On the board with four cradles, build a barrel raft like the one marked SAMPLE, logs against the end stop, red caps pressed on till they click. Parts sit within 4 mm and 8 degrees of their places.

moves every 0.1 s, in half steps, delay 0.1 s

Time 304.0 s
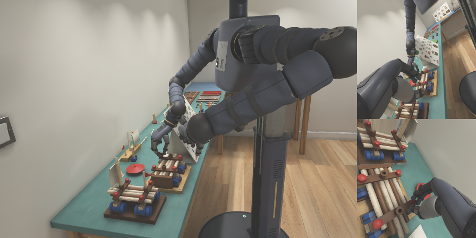C520 R477630503500600500407500464007t516536624i523561626m506555625r490543556l478542551e499568593 L514588428495592539512539409020t515471625i523436625m507435625r490460566l479461560e580514368

R501504501t501506499i499494498
R503506500t500502500i500498500m500501500
Rt500499500i500501500
Rt500498500i500503500m500503500
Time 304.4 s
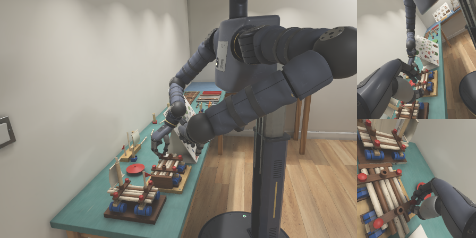C520 R477630503500600500407500464008t516536625i524562626m506556625r490543556l478542551e499568592 L514588428495592539512539409020t515471625i523436625m507435625r490460566l479461560e580514368

Rt500496500i499504500m500504500
Rt500494500i500505500m500507500r500500501l500500501
Ri500502500r500500503l500498504
Ri500499499m500504500r500499504l500499503
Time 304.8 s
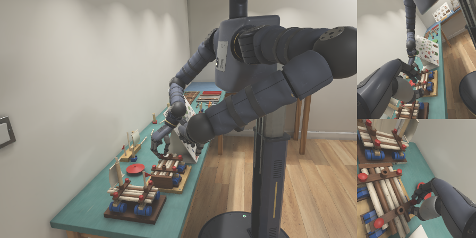C520 R477630503500600500407500464018t515531625i523566626m506561625r490542556l478542551e499568592 L514588428495592539512539409020t515471625i523436625m507435625r490460566l479461560e580514368

Rt500499500r500498507l501498505
Rr500499504l500500503
Rr500501504l500500503
R500498500r500500502l500500502
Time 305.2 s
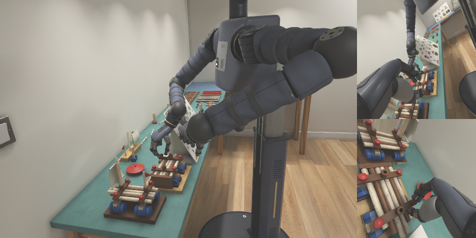C520 R477630503500600500407500464020t515529625i523564625m506564625r490541563l478540557e499568592 L514588428495592539512539409020t515471625i523436625m507435625r490460566l479461560e580514368

R500496500r500500502
R499492501
R499484501r500499501l501500501
R497478500r500499501
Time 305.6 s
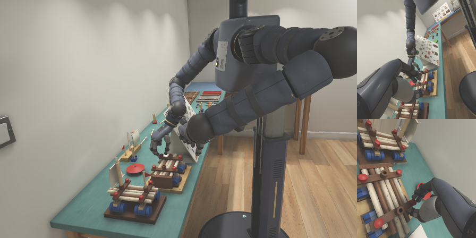C520 R477629503500600500407500464020t515529625i523564625m506564625r490541565l478540558e499567593 L514588428495592539512539409020t515471625i523436625m507435625r490460566l479461560e580514368

R482482492
R467490484r500500501l500499501
R475500487
R490508495
